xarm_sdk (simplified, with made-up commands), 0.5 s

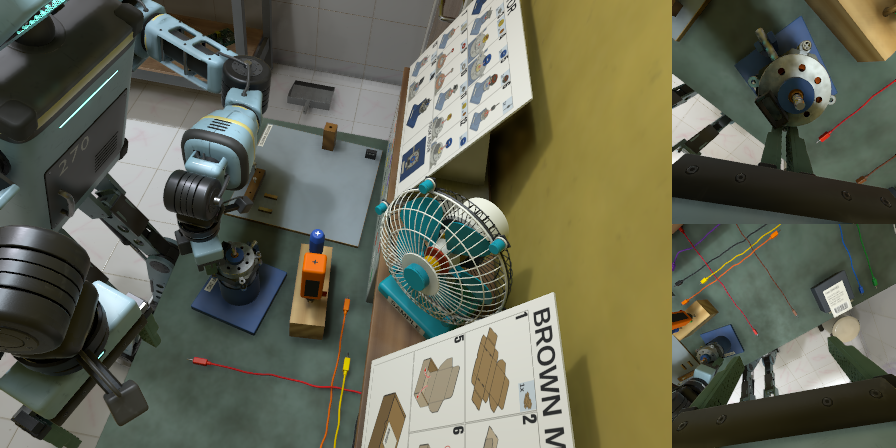R 499 -439 423, 0 0 -100, -16 -99 0, 110. L 422 -134 144, 1 -2 -100, 65 -76 2, 8. Base. Camera 728 -528 943, -11 58 -81, 95 30 9
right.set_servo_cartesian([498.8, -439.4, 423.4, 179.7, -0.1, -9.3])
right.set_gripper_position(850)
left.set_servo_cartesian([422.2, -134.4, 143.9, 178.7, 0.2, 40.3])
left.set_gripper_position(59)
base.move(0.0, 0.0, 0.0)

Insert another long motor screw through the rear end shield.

right.set_servo_cartesian([498.7, -439.5, 423.5, 179.7, -0.1, -9.3])
left.set_servo_cartesian([422.2, -134.4, 142.9, 178.7, 0.2, 40.3])
left.set_gripper_position(113)
